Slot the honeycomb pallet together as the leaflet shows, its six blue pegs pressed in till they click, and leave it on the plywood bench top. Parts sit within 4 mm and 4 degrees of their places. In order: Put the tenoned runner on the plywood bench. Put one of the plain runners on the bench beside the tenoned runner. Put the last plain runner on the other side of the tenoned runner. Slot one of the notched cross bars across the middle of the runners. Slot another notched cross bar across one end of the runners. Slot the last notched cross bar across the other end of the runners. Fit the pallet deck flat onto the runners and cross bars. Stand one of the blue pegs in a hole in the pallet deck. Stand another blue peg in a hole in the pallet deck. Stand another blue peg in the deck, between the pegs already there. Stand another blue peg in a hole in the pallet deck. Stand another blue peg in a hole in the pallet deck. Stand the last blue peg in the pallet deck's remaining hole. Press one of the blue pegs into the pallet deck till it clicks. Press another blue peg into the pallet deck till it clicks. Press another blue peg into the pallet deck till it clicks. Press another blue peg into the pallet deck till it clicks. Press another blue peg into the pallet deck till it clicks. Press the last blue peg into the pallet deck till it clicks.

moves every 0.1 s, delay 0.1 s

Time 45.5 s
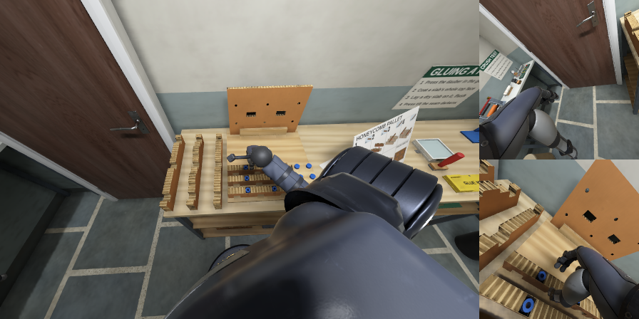C555 R514656355500600500495500600040t515519624i524574625m507574625r490540566l478539560e576624279 L367616235500600500561500421096t515512623i521394624m504394625r487393622l472396602e397532145 E462555

R499517500
R499515500
R500514500
R501513500e502499500
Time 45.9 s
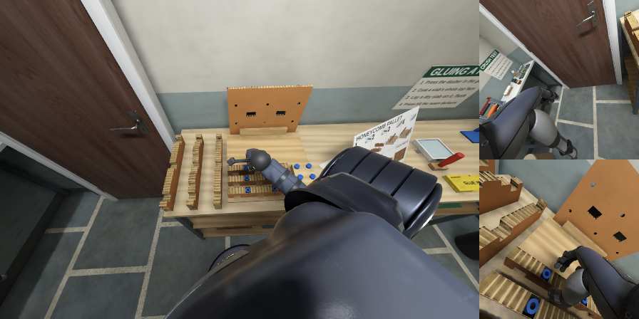C555 R514663355500600500495500600040t515519624i524574625m507574625r490540566l478539560e575625277 L367616235500600500561500421096t515512623i521394624m504394625r487393622l472396602e397532145 E462555

R501510500
R500507500
hold
R500501500
